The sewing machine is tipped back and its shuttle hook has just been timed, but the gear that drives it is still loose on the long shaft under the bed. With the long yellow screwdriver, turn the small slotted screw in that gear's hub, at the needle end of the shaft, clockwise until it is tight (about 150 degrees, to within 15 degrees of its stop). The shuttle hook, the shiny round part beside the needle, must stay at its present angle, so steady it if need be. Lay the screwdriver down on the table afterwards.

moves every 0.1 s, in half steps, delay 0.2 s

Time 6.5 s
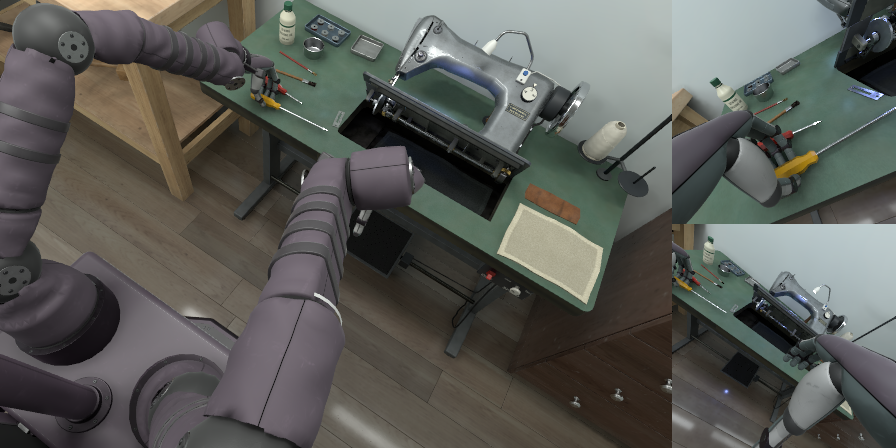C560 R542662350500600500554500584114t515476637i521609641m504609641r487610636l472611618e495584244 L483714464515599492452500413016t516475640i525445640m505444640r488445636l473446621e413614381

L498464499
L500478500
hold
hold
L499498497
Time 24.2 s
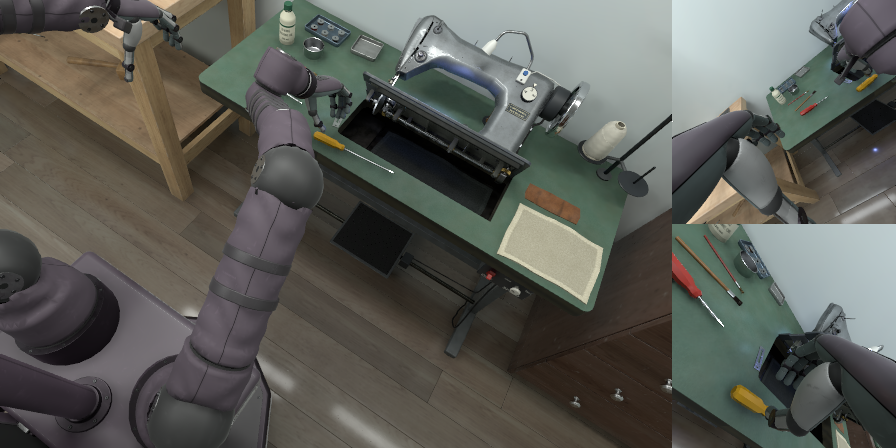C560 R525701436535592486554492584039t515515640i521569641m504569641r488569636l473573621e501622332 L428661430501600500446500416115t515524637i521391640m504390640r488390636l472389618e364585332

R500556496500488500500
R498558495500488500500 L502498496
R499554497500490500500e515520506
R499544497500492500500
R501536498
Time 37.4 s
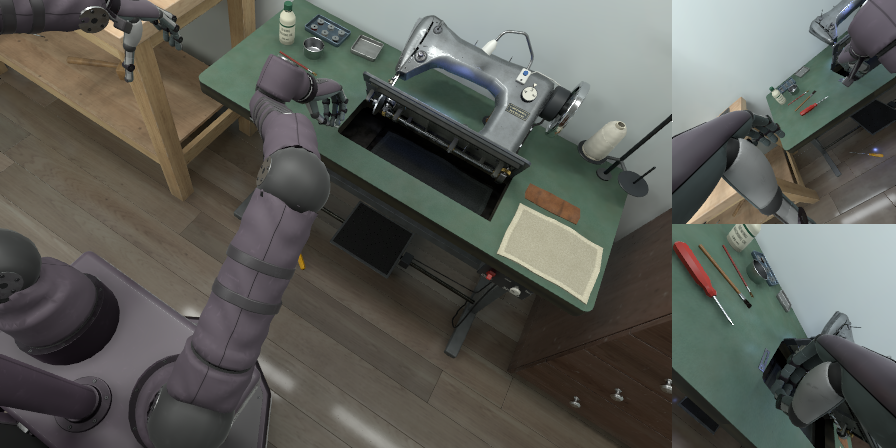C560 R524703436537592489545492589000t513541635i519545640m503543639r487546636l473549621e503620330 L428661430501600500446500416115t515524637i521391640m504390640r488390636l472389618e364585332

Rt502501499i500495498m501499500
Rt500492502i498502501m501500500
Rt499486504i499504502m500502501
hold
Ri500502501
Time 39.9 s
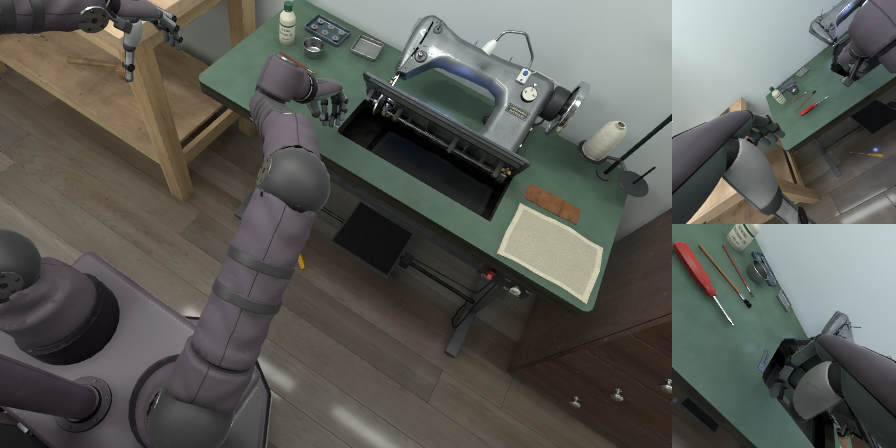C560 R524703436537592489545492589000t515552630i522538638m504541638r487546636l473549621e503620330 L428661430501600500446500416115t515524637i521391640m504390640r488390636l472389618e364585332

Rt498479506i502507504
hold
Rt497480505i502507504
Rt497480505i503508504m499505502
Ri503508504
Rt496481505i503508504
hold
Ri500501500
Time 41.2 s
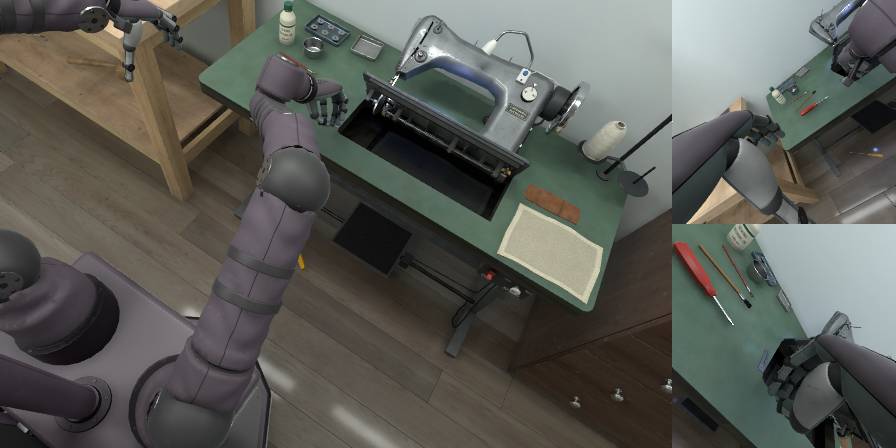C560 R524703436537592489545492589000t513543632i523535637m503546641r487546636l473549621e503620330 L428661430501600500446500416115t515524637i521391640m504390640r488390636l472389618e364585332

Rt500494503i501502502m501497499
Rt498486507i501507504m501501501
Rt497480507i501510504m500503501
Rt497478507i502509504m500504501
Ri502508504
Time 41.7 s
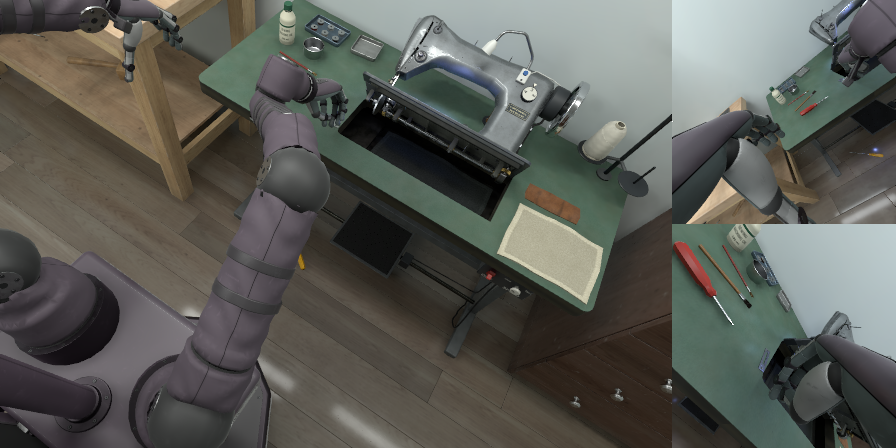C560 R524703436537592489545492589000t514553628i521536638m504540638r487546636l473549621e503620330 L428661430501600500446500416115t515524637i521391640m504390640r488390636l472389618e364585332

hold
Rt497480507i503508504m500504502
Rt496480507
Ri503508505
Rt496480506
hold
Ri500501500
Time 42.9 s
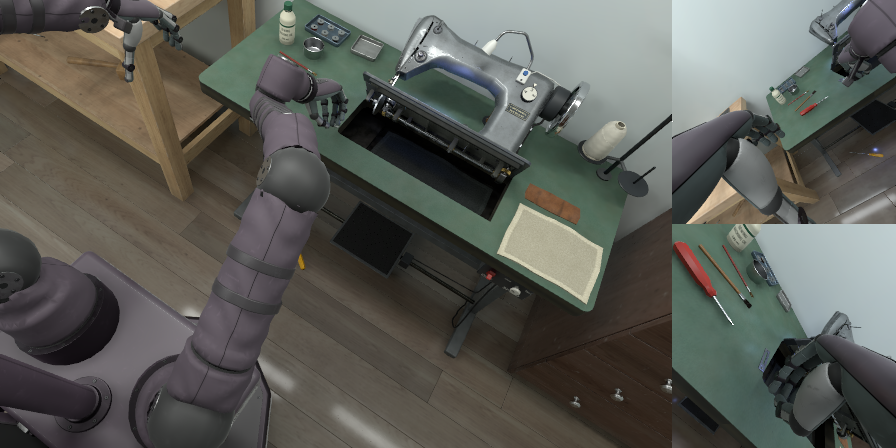C560 R524703436537592489545492589000t511534634i523542641m504544640r487546636l473549621e503620330 L428661430501600500446500416115t515524637i521391640m504390640r488390636l472389618e364585332

Rt506518492i504490495m500491495
Rt505510495i505495497m500493496
Rt503502498i503499500m499495497
Rt501494501i501508504m500496498
Rt501490503i501509505m500498499
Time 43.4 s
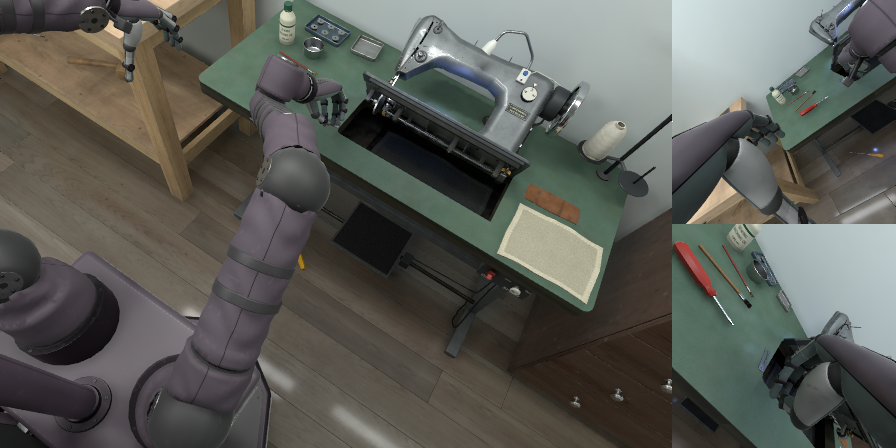C560 R524703436537592489545492589000t511542633i522535637m504548641r487546636l473549621e503620330 L428661430501600500446500416115t515524637i521391640m504390640r488390636l472389618e364585332

hold
Ri500502501
Rt502513497i498493496m500496498
Rt504528490i496485491m501492496
Rt505533485i496482489m501490495
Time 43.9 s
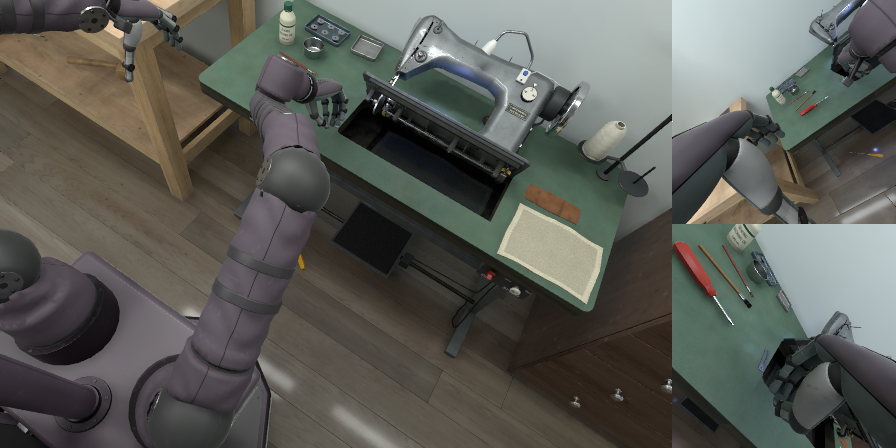C560 R524703436537592489545492589000t512531636i523545642m504545640r487546636l473549621e503620330 L428661430501600500446500416115t515524637i521391640m504390640r488390636l472389618e364585332

Rt503524489i497487492m501491495
Rt502515493i498491495m500492496
Rt504508496i503494497m500494497
Rt504500499i505499500m500496498
Rt501492501i501505502m500498499
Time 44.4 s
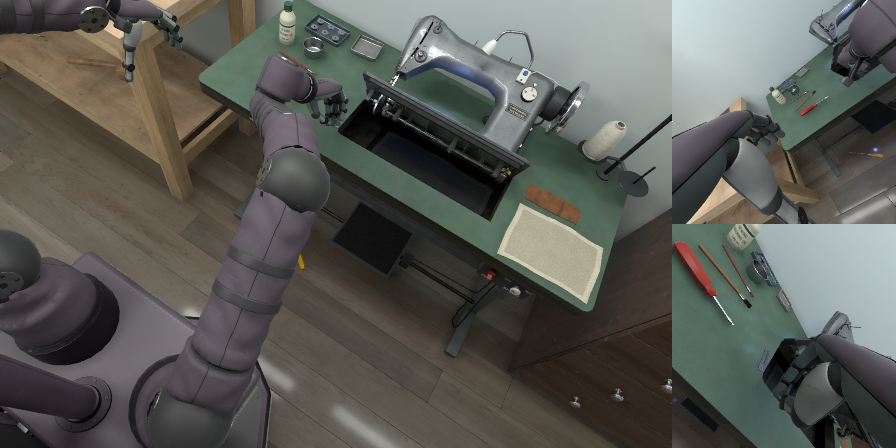C560 R524703436537592489545492589000t510541634i519540639m504547641r487546636l473549621e503620330 L428661430501600500446500416115t515524637i521391640m504390640r488390636l472389618e364585332

Rt501490502i501506503m500499500
hold
Rt501498501i500501500m500499499
Rt503517496i498491495m500495497
Rt505531488i496483490m501491494
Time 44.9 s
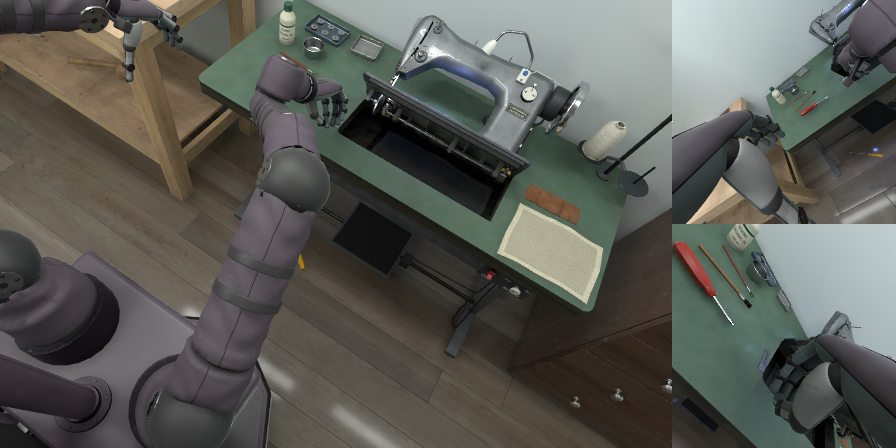C560 R524703436537592489545492589000t512531636i523546641m504546641r487546636l473549621e503620330 L428661430501600500446500416115t515524637i521391640m504390640r488390636l472389618e364585332

Rt505531486i497483490m501491495
Rt503520491i498487493m501493496
Rt503512495i501491495m500494497
Rt501504498i500496498m500496499
Rt499494501i498505502m500498499
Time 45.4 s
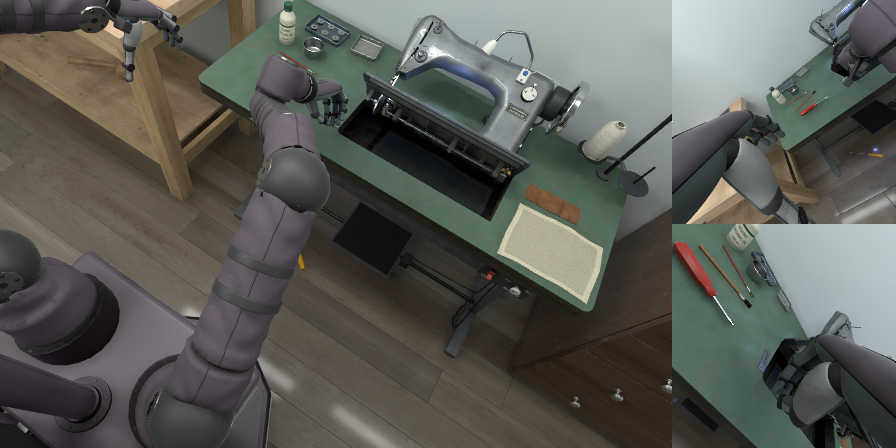C560 R524703436537592489545492589000t513541634i521543639m504545640r487546636l473549621e503620330 L428661430501600500446500416115t515524637i521391640m504390640r488390636l472389618e364585332

Rt499487503i500507503m501500500
Ri500505503
hold
Rt500502500i499498499m500499500
Rt503520494i498489494m500494497
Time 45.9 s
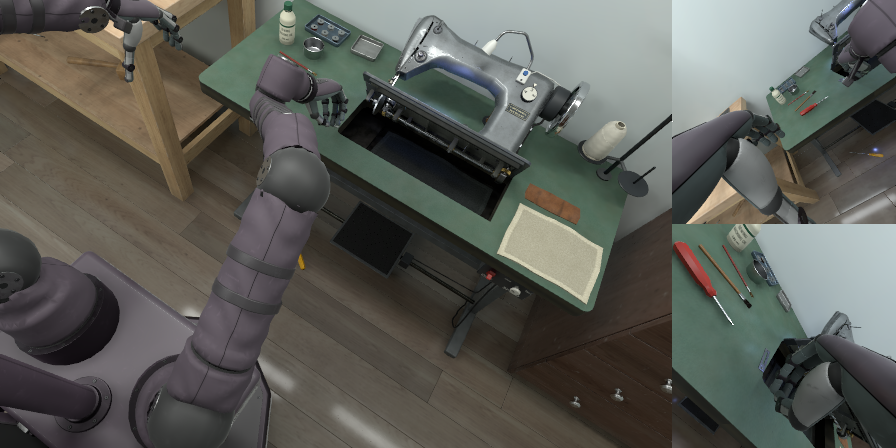C560 R524703436537592489545492589000t513534636i523546641m504545640r487546636l473549621e503620330 L428661430501600500446500416115t515524637i521391640m504390640r488390636l472389618e364585332

Rt505533486i497482489m500490494
Rt504529487
Rt504518492i500488493m501493496
Rt504511496i505490496m502495498
Rt502502498i503495498m501497499
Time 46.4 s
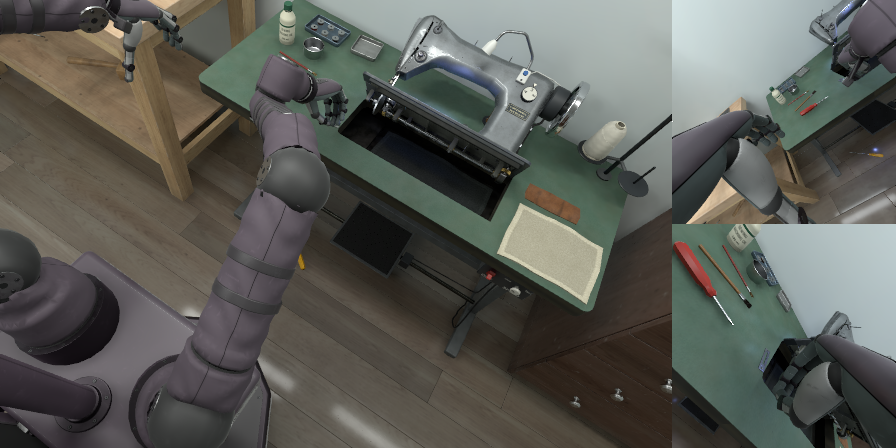C560 R524703436537592489545492589000t511540634i515545640m503544639r487546636l473549621e503620330 L428661430501600500446500416115t515524637i521391640m504390640r488390636l472389618e364585332

Rt500494501i499502501m500499500
Rt500489502i500504502m500501500
hold
Rt500494502i500502501
Rt501512498i498494497m500496499
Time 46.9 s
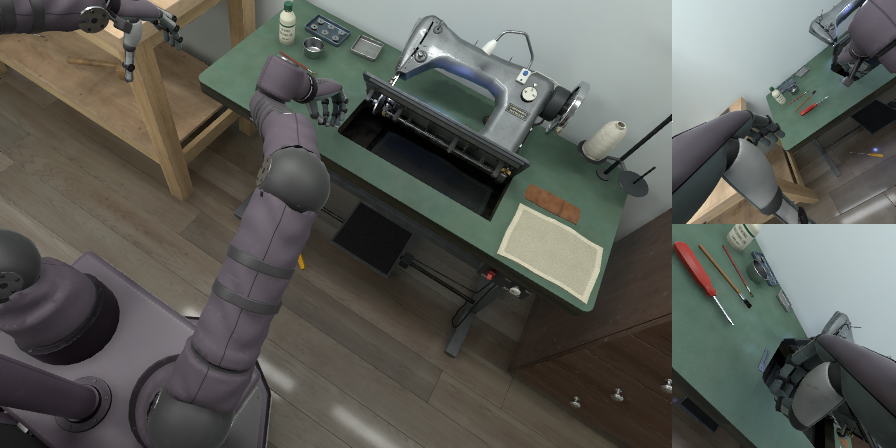C560 R524703436537592489545492589000t513533635i523546641m504545640r487546636l473549621e503620330 L428661430501600500446500416115t515524637i521391640m504390640r488390636l472389618e364585332

Rt503528490i497485492m501492496
Rt505535484i496481488m501490494
Rt503523490i496487492m501493496
Rt502512495i497492496m500494497
Rt501504498i499495498m500496498
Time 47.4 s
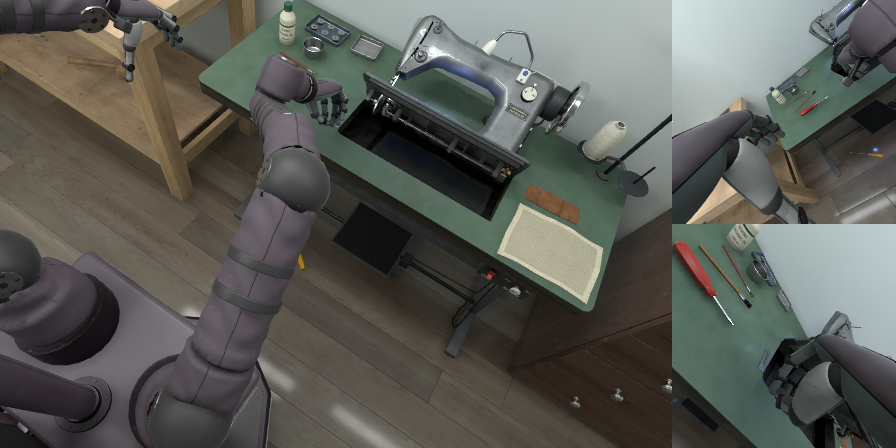C560 R524703436537592489545492589000t514543634i522542639m504545640r487546636l473549621e503620330 L428661430501600500446500416115t515524637i521391640m504390640r488390636l472389618e364585332

Rt500497500i499500500m500498499
Rt499489502i500503501m501500500
Rt499489503i500504502m500501501
hold
Rt500498501i499500500m500499500
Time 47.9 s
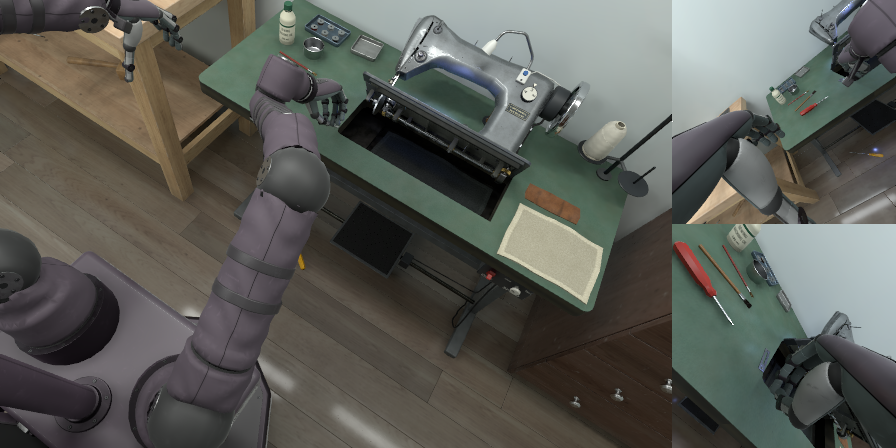C560 R524703436537592489545492589000t513537635i523545640m504544640r487546636l473549621e503620330 L428661430501600500446500416115t515524637i521391640m504390640r488390636l472389618e364585332

Rt503517495i498490495m500495497
Rt505531488i497482490m501491495
Rt505532485i497483489m501491494
Rt504521490i501486492m501493496
Rt504513494i505489494m500495497
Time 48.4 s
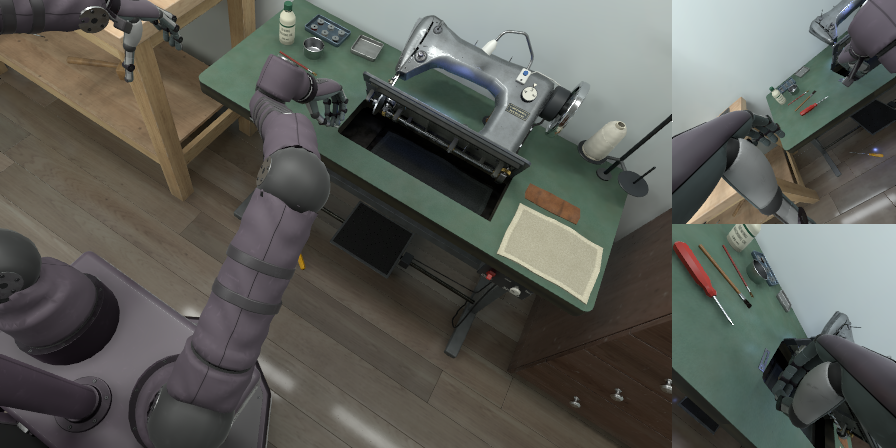C560 R524703436537592489545492589000t512539635i515545640m504544640r487546636l473549621e503620330 L428661430501600500446500416115t515524637i521391640m504390640r488390636l472389618e364585332

Rt502504498i502494498m500497499
Rt500496501i499501501m500499500
Rt500489503i499504502m500501501
hold
Rm500501500
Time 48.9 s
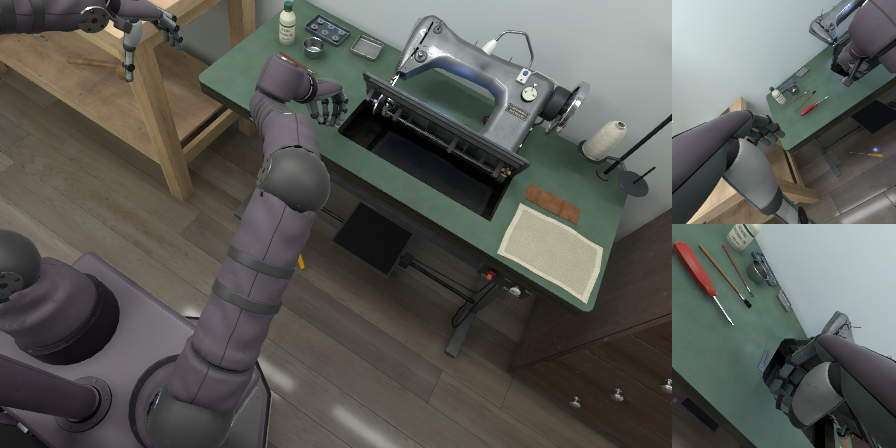C560 R524703436537592489545492589000t514537635i522545640m503544640r487546636l473549621e503620330 L428661430501600500446500416115t515524637i521391640m504390640r488390636l472389618e364585332

Rt501508498i499495498m501498499
Rt503525491i498486493m501493496
Rt505535484i497480488m501490494
Rt504526488i496485491m501492495
Rt502514494i498489494m501495497
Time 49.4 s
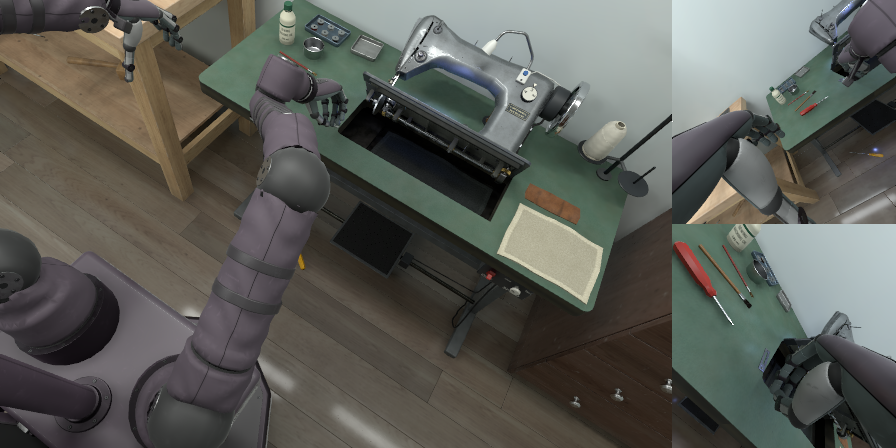C560 R524703436537592489545492589000t514542634i522543640m504543639r487546636l473549621e503620330 L428661430501600500446500416115t515524637i521391640m504390640r488390636l472389618e364585332

Rt502506497i501492496m500496498
Rt500498500i500497499m500498499
Rt499491502i499502501m500501500
Rt499488503i500503502m500502501
hold
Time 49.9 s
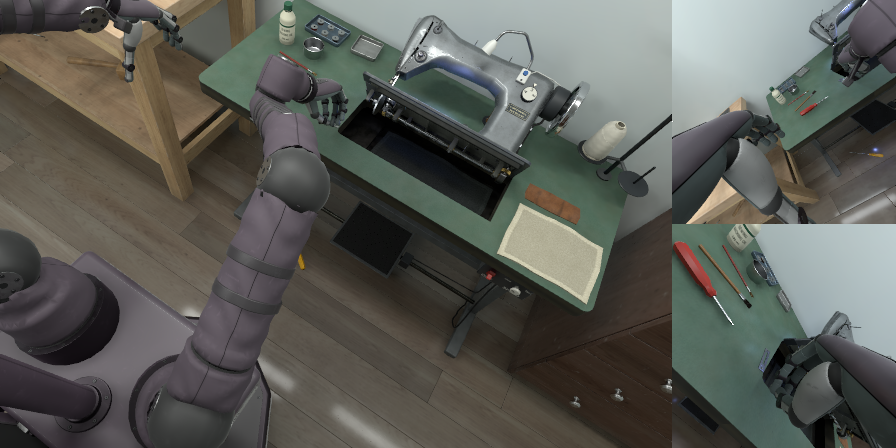C560 R524703436537592489545492589000t514541634i522544640m504543639r487546636l473549621e503620330 L428661430501600500446500416115t515524637i521391640m504390640r488390636l472389618e364585332

Rt500497501i499500500m500500501
Rt502517495i498490495m500495497
Rt504532488i496482490m501491495
Rt504532485i497483489m501491494
Rt503520491i497488492m501493496
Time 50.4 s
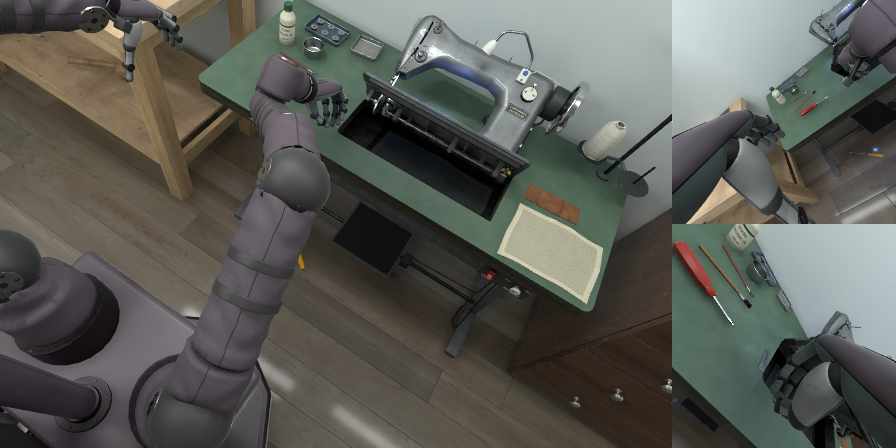C560 R524703436537592489545492589000t514540635i523543640m504543639r487546636l473549621e503620330 L428661430501600500446500416115t515524637i521391640m504390640r488390636l472389618e364585332

Rt502510495i499492495m500495497
Rt501502499i499496499m500497499
Rt500492502i498502502m500499500
Rt499486504i499505503m501501501
hold
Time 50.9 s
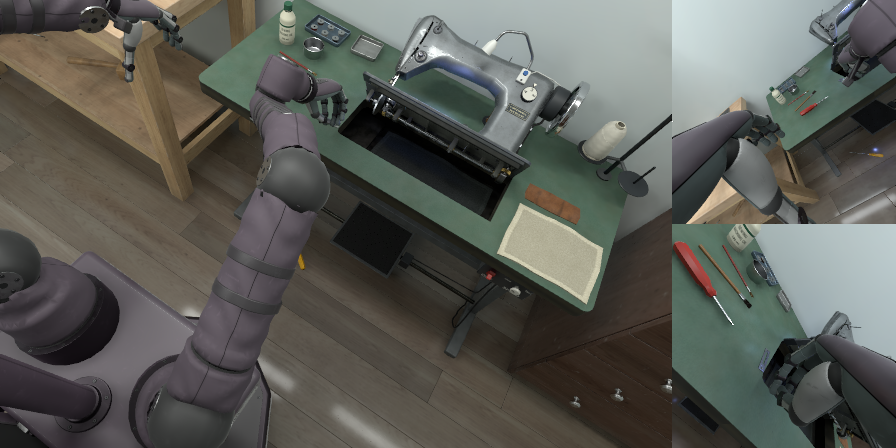C560 R524703436537592489545492589000t514544633i523543639m503544640r487546636l473549621e503620330 L428661430501600500446500416115t515524637i521391640m504390640r488390636l472389618e364585332

hold
Rt500503499i499497498m500498499
Rt503521492i498488493m500494496
Rt505534485i497481489m501490494
Rt504527488i497485491m501492495
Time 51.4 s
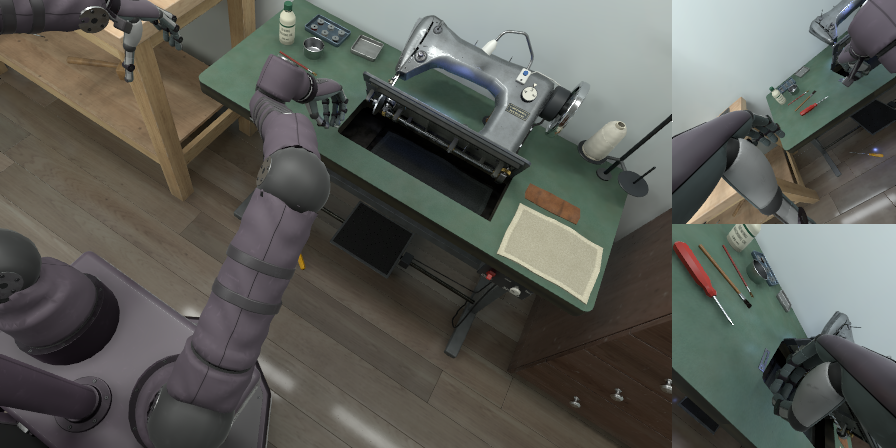C560 R524703436537592489545492589000t514537635i522543639m504543639r487546636l473549621e503620330 L428661430501600500446500416115t515524637i521391640m504390640r488390636l472389618e364585332

Rt503517493i499489494m500494497
Rt503509496i505491496m500496498
Rt502501499i504495498m500498499
Rt500492502i500501501m500500501
Rt499489503i500503502m500501501
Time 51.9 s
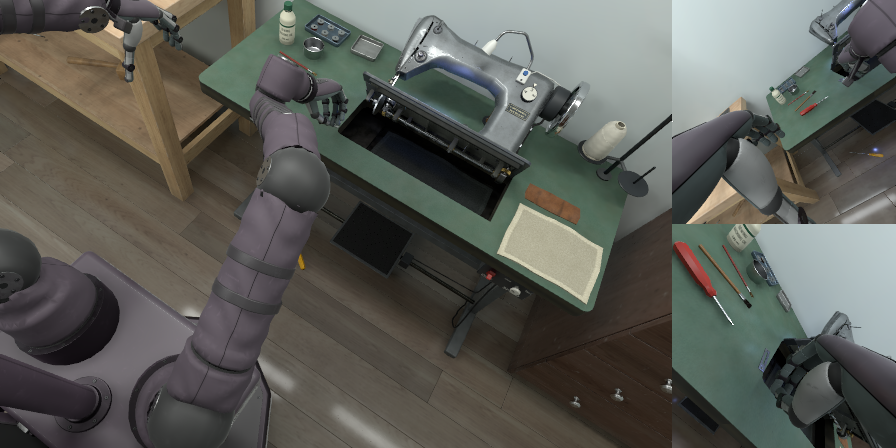C560 R524703436537592489545492589000t514540634i522544640m504544639r487546636l473549621e503620330 L428661430501600500446500416115t515524637i521391640m504390640r488390636l472389618e364585332

hold
Rt501504499i499496498m500499499
Rt503523492i498487493m500494496
Rt505535484i497481488m501490494
Rt504527488i497485491m501492496
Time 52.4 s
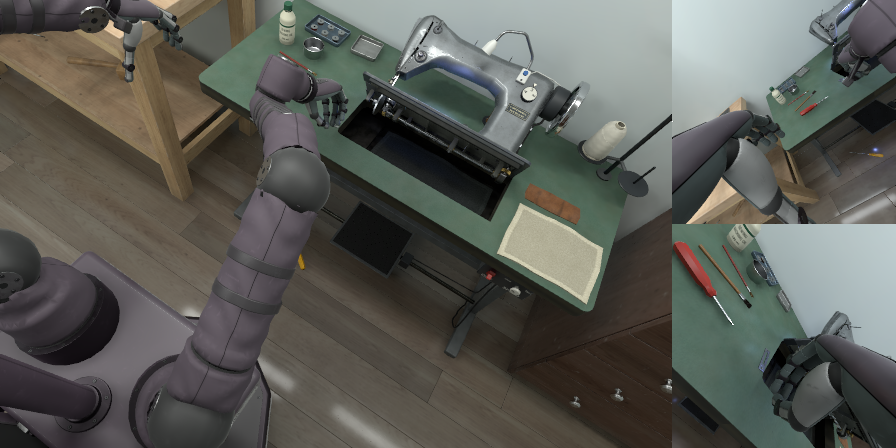C560 R524703436537592489545492589000t514535636i522544640m504544640r487546636l473549621e503620330 L428661430501600500446500416115t515524637i521391640m504390640r488390636l472389618e364585332

Rt503515493i499489494m501495497
Rt503507497i504490496m501496498
Rt501499500i504494498m500498500
Rt499491502i499501500m500501500
Rt499488503i500503502m500502501
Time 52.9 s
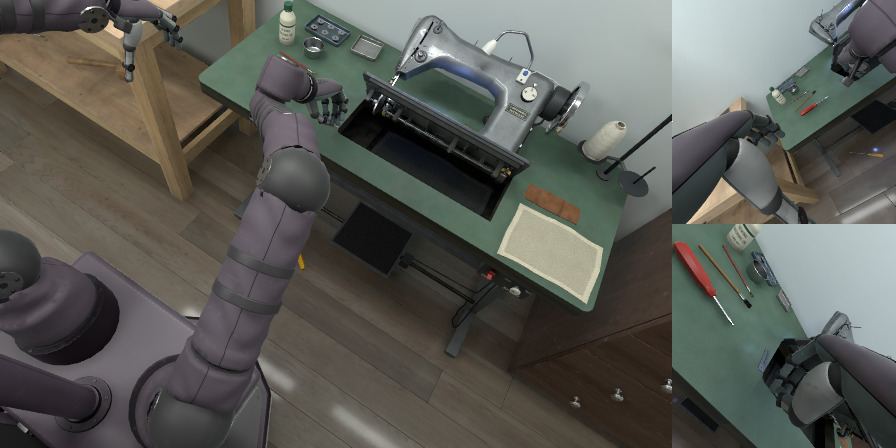C560 R524703436537592489545492589000t515541634i522545640m504543640r487546636l473549621e503620330 L428661430501600500446500416115t515524637i521391640m504390640r488390636l472389618e364585332

Ri500503501
Rt500497501i500499500m500500501
Rt502517495i498490495m500495498
Rt504532487i496482490m501491494
Rt504532485i497483489m501491494
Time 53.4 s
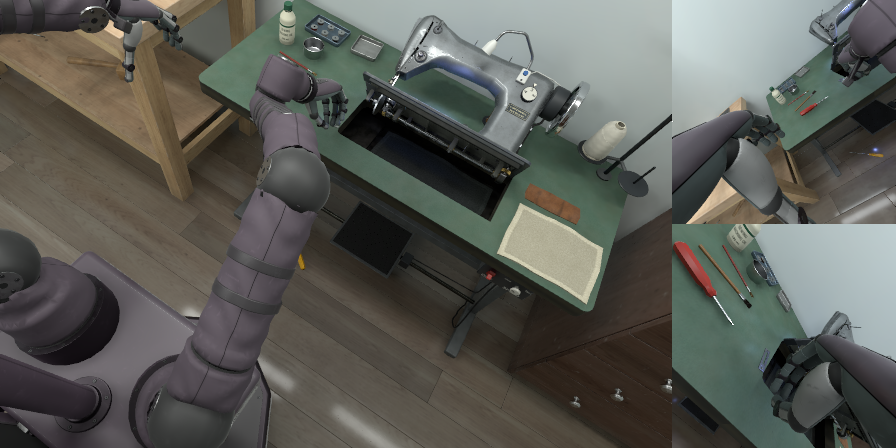C560 R524703436537592489545492589000t514535636i522544640m504544640r487546636l473549621e503620330 L428661430501600500446500416115t515524637i521391640m504390640r488390636l472389618e364585332

Rt503520491i497488493m500494496
Rt502509496i498493496m500495497
R501490489t501503499i499497498m500500499r500504502l499504502 L501510498502504501500t500483502i500512500m500511500r500510500l501516503
R502476470t499477509i500524508m498524506r499519505l498525506 L501534498502510501500t500481502i500513500m500512500r500512500l501518503
R505454446t496444509i503553508m499549505r497551503l499544504 L501568498504516502500t500484501i500513500m500512500r500511500l500514501
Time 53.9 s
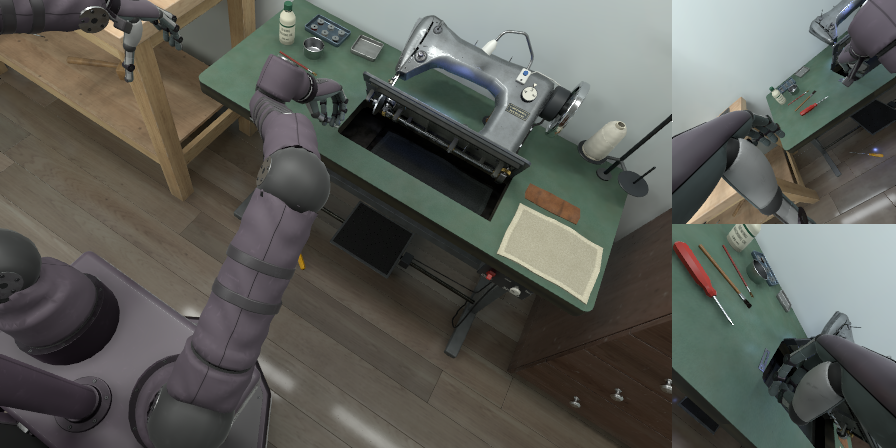C560 R524703436537592489545492589000t515548631i523540637m504543639r487547636l473549621e503620330 L428661430501600500446500416115t515524637i521392640m504391640r488391636l472390618e364585332

R509436421502500501500t498429505i501565504m498556502r499554498l499550496 L501598498505524503500t500489500i500513500m500512500r500511500l500511500
R512426403501498503500t501452496i500540498m502535497r502537495l501532492 L499620497505528503500t500488500i500513500m500512500r500511500l500511500
R517428389501496507500t503477494i497520495m502520496r503515496l501515494e530418390 L499632497506530501500t500488500i500512500m500512500r500512500l500511500
R522434380501492512500i497506497r501505499l501507496 L501636498508530502500t500490500i500512500m500512500r500512500l500511500
R527444374502490514500t501498500i498503498 L505636498508532502500t500493500i500512500m500512500r500512500l500510500
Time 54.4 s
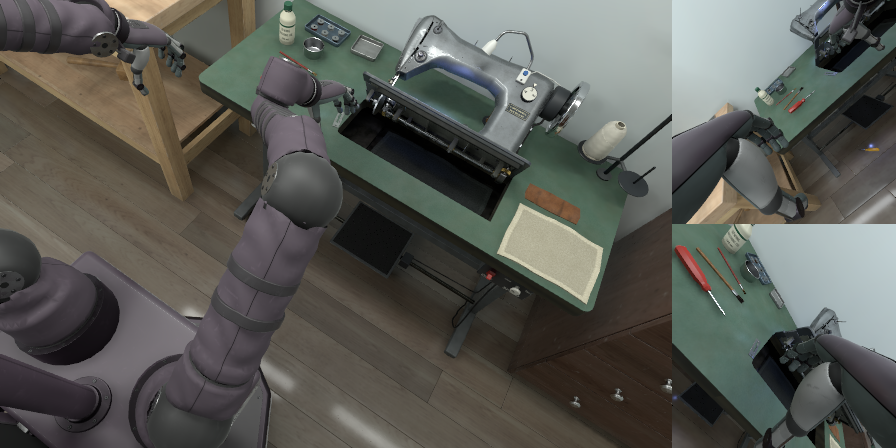C560 R526691421536593490544492589114t513476637i524608643m503605642r487608636l472607620e507606315 L428681430499600503433501426064t515495639i521417640m504415640r488413636l473418621e369585339

R529450371502488517500i499500499l500502499 L512634495508532502500t500495500i500510500m500512500r500512500l500504500
R530456369501488519500 L523632491508530502500t500496500i500505500m500505500r500505500l500503500
R532458370501488521500 L534630486506530501500t500500501i499500500r500505500
R532458370501488521500 L547626484506528501500t500497500i500505499m500502499
R532458370502488522500t501501501i499499499 L552624482506528501500t500502500i500501500m500503500
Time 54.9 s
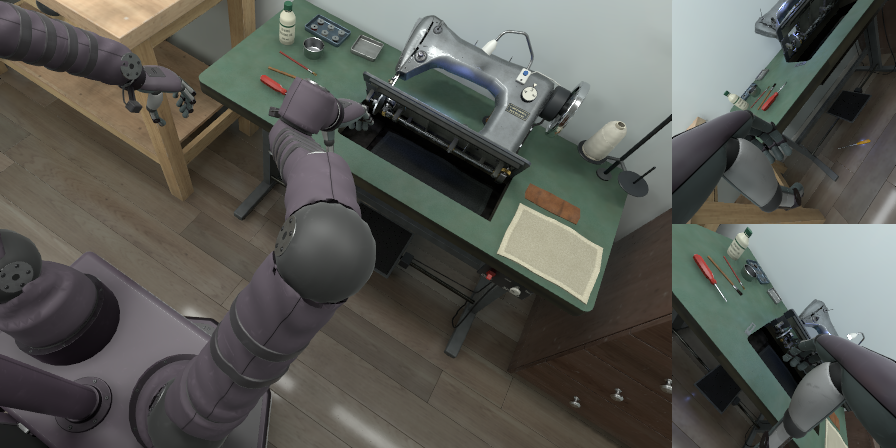C560 R531682398527596494539495592114t514474637i522610641m504610641r487610636l472611618e511594293 L431706430498600508420503440042t515486639i521430640m504429640r488428636l473427621e377589352

R531458372503488520500 L556622479506528501500t500496499i500503500
R531458372503488520500 L556622479506528501500t501481497i499509498m500506499
R532458373501488519500 L558622480506528501500t500499500i500499500m501500500
R533456371501488519500 L552614482506524501500m500499501
R532458373501486519500 L541594485504520500500m500497501
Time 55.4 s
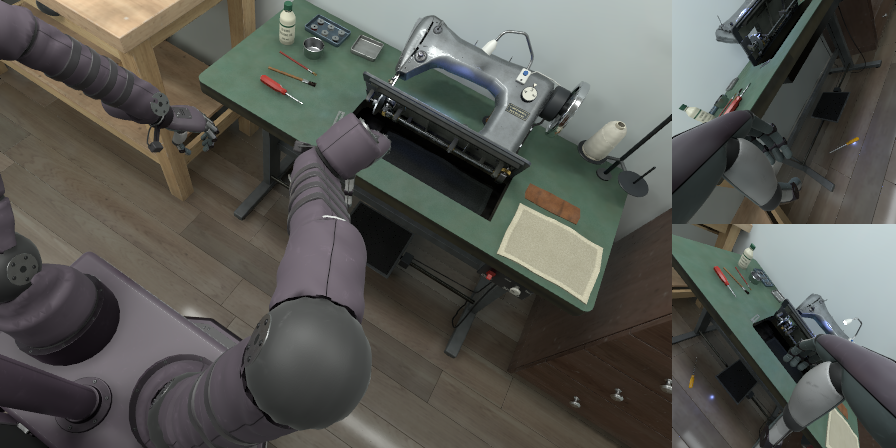C560 R537674372514599498531498595114t515475637i521609640m504610641r487610636l472611618e507586265 L441732427499599512409504458025t516475638i520438639m504434640r488430636l473428621e381601372

R527460383501488519500 L529564488504514500500
R520466405502488517500 L514534494
R512474434
R506486463
hold
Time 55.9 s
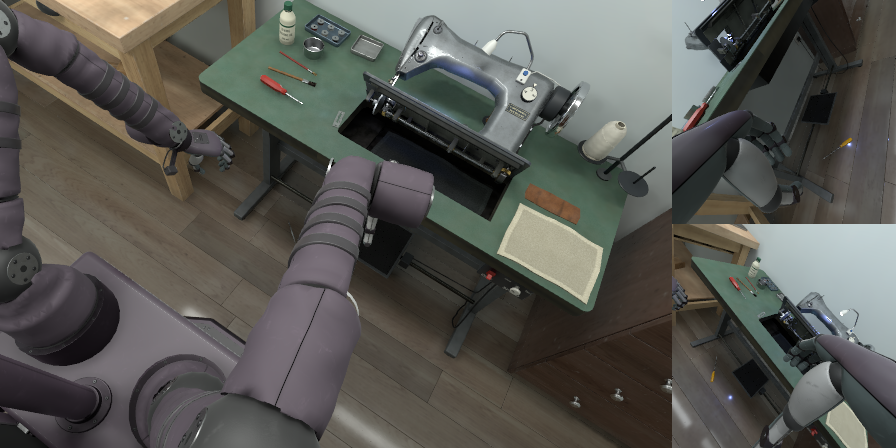C560 R543667348501600500523499597114t515475637i521609640m504610641r487610636l472611618e496584245 L449748425500599515405504469039t515485640i521432640m504431641r488430636l473428621e387615385

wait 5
R498498499 L498498499
hold
hold
hold
hold
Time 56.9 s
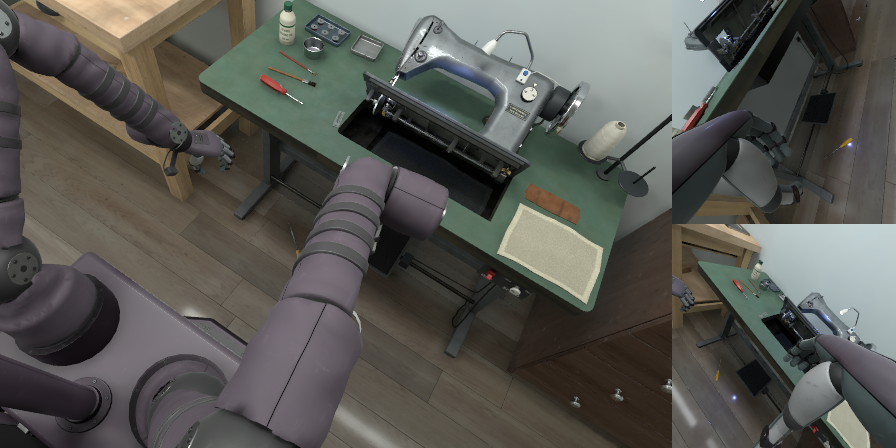C560 R543666346500600500522500598114t515475637i521609640m504610641r487610636l472611618e495584244 L449748425500599515405505469039t515485640i521432640m504431641r488430636l473428621e387615385

R498500499 L498500499
R498506499e501508503 L498506499e495510502
R498514499e501516503 L498514499e495518502
R499524497e502526501 L500522500e497528501
R499532497e502534501 L501532498e500534500
R499540497e502544501 L500540500e500544500
R499550497e501550503 L499550497e499552502
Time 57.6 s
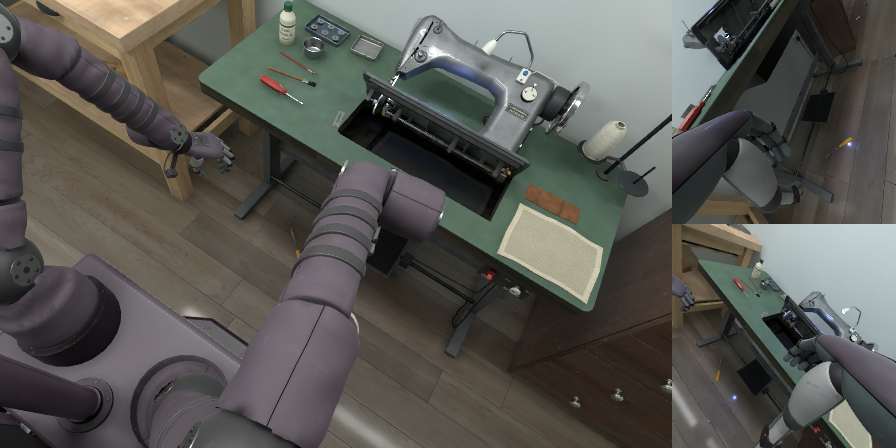C560 R543669346500600500522500598114t515475637i521609640m504610641r487610636l472611618e495586245 L449751425500599515405505469039t515485640i521432640m504431641r488430636l473428621e386617385

R499558497e503554504 L498558499e500558504
R498564499e504554505 L498564499e502562505
R498562499e504554505 L498562499e502562505
R498558499e503554504 L500558500e501558503
R499552497e501554503 L501552498e500556500
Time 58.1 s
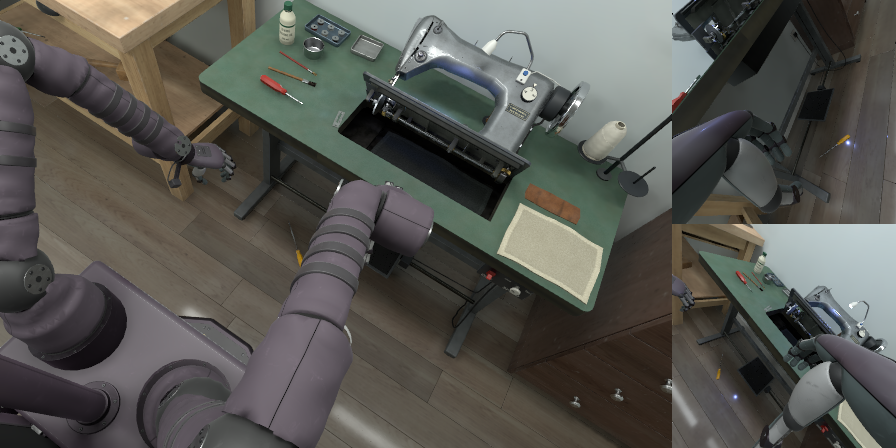C560 R543680346500600500522500598114t515475637i521609640m504610641r487610636l472611618e496595245 L448762425500599515405504469039t515485640i521432640m504431641r488430636l473428621e386627386

R499552497e501554503 L501552498e500554500
R501550498e502554501 L499550497e501552498
R500550500e502554501 L498552499e500554500
R498550499e502554501 L498550499e501552498
R499554497e501554503 L500552500e500556500
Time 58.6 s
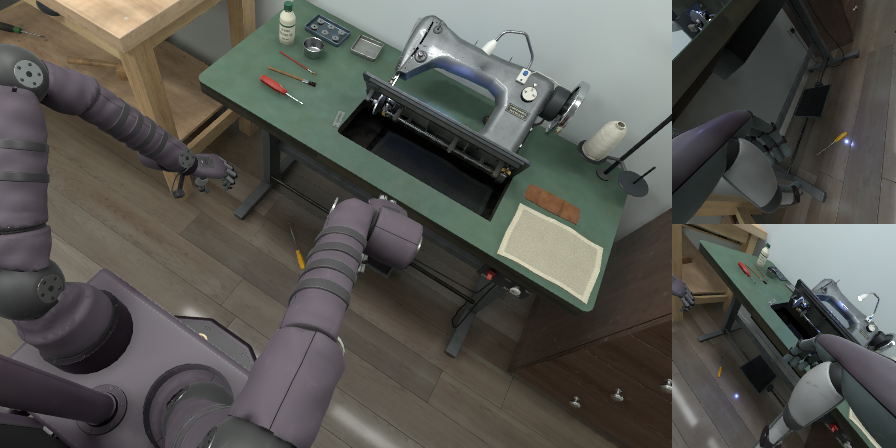C560 R543691346500600500522500598114t515475637i521609640m504610641r487610636l472611618e496607245 L449774425500599515405504469039t515485640i521432640m504431641r488430636l473428621e387639386

R499552497e500554500 L500552500e500554500
R499552497e502554501 L501552498e500554500
R498550499e502554501 L499550497e500552500
R499552497e501554503 L498552499e502554501
R499552497e501554503 L498552499e500554500
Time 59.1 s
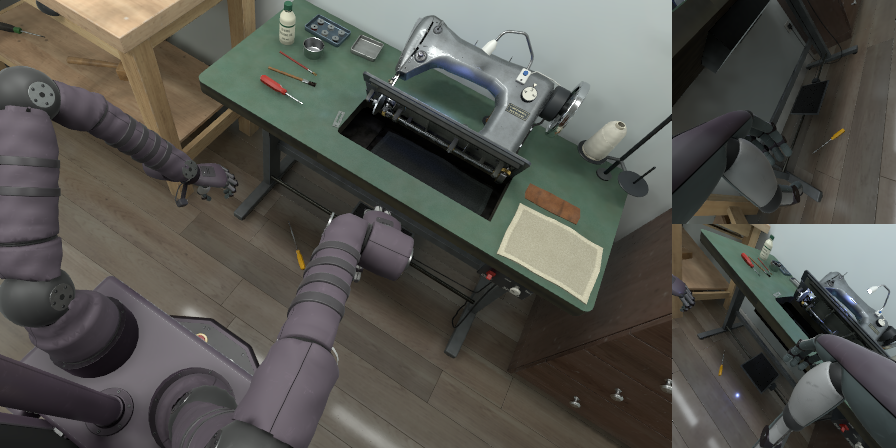C560 R543703346500600500522500598114t515475637i521609640m504610641r487610636l472611618e496620245 L449786425500599515405504469039t515485640i521432640m504431641r488430636l473428621e387652386

R501552498e501554503 L500552500e500554500
R500550500e502554501 L501552498e500554500
R500550500e502554501 L500550500e500554500
R498554499e502554501 L498552499e500554500
R499554497e501554503 L498552499e500554500
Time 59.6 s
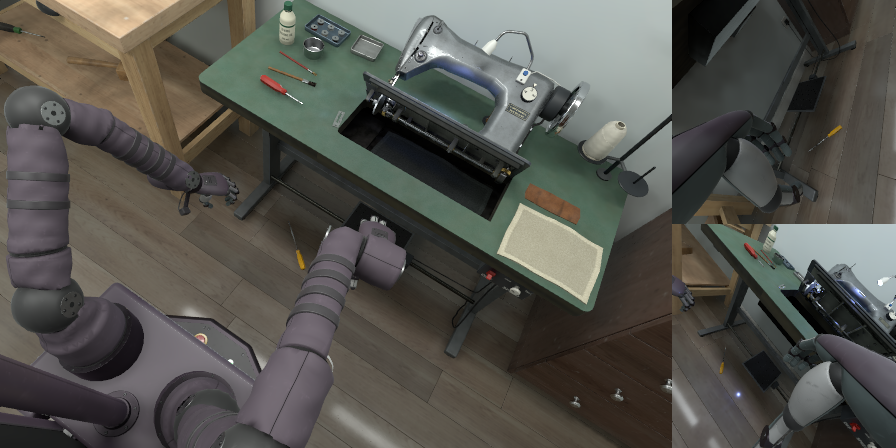C560 R543714346500600500522500598114t515475637i521609640m504610641r487610636l472611618e496631245 L449797425500599515405504469039t515485640i521432640m504431641r488430636l473428621e387663386

R499556497e501554503 L498554499e502556501
R499552497e502554501 L500552500e500554500
R498552499e502554501 L501552498e502554501
R498548499e502554501 L501550498e500552500
R500550500e501554503 L501550498e500552500
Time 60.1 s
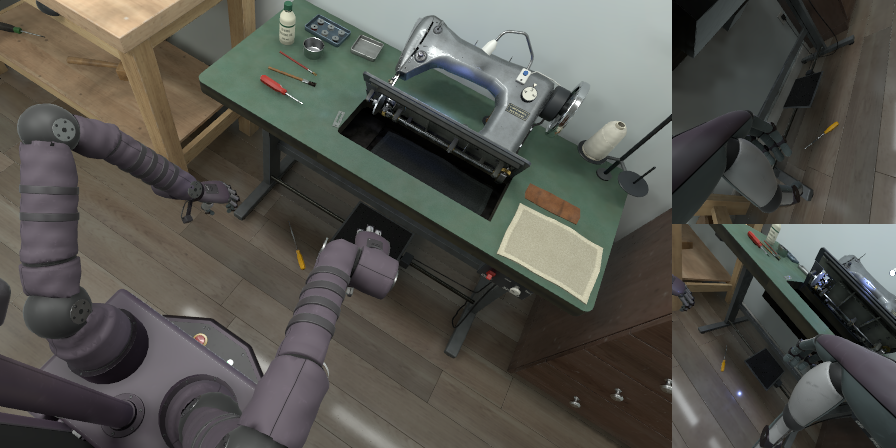C560 R543726346500600500522500598114t515475637i521609640m504610641r487610636l472611618e496642245 L449808425500599515405504469039t515485640i521432640m504431641r488430636l473428621e387674386

R500552500e501554503 L498552499e500554500
R499552497e501554503 L500552500e500554500
R499552497e500554500 L498552499e500554500
R499550497e500554500 L500550500e500554500
R498550499e502554501 L500550500e500554500
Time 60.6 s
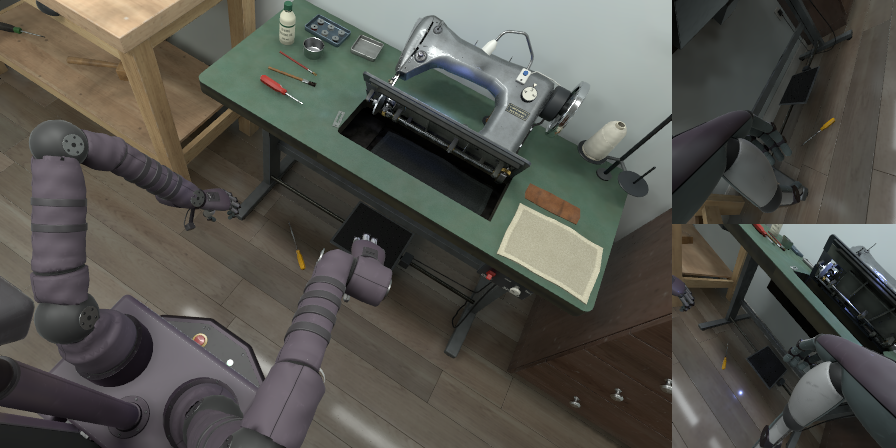C560 R543736346500600500522500598114t515475637i521609640m504610641r487610636l472611618e496653245 L449819425500599515405505469039t515485640i521432640m504431641r488430636l473428621e387685386

R500552500e502554501 L500552500e500554500
R500552500e502554501 L500552500e500554500
R501548498e500554500 L498548499e499552497
R499542497e498554499 L498540499e499546493
R499532497e498546499 L498532499e499536493
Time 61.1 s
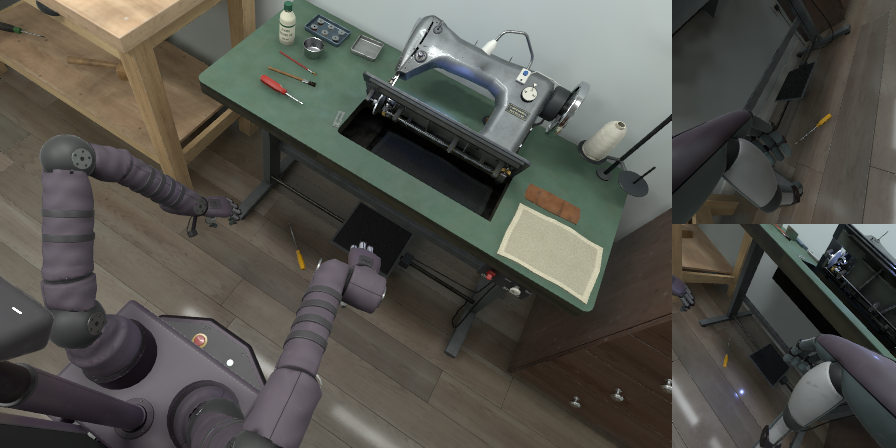C560 R543747346500600500522500598114t515475637i521609640m504610641r487610636l472611618e496664245 L449830425500599515405504469039t515485640i521432640m504431641r488430636l473428621e386696386

R498522499e500532500 L501522498e500526496
R500512500e502516501 L500512500
Re501506503
L500502500
hold
